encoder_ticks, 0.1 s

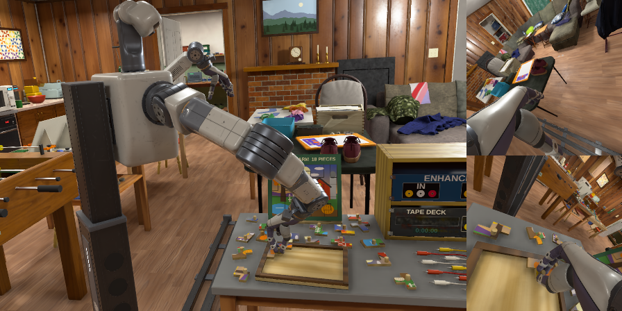R joints 18 78 -58 101 115 -55 -107, 313 -352 34, 3 4 -100, -25 97 3, 3, tips 15 38 125, 24 54 125, 6 57 125, -10 42 57, -22 41 52. L joints 75 57 -44 110 66 -98 40, 550 296 446, 0 0 -100, -100 0 0, 96, tips 15 12 123, 21 -106 124, 4 -106 125, -13 -107 122, -28 -104 102. Torso joints 754. Base. Camera -387 -1172 611, 54 80 -25, 82 -57 -6
2254,2935,1393,3199,3356,1420,830,3,15,38,125,24,54,125,6,57,125,-10,42,57,-22,41,52,2907,2694,1550,3296,2798,932,2506,96,15,12,123,21,-106,124,4,-106,125,-13,-107,122,-28,-104,102,754,0,0,2048

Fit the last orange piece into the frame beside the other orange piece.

2254,2931,1392,3195,3355,1420,828,9,15,34,125,24,59,125,6,61,125,-10,42,58,-22,41,52,2907,2693,1549,3295,2797,932,2506,96,15,12,123,21,-106,124,4,-106,125,-13,-107,122,-28,-104,102,754,0,0,2048
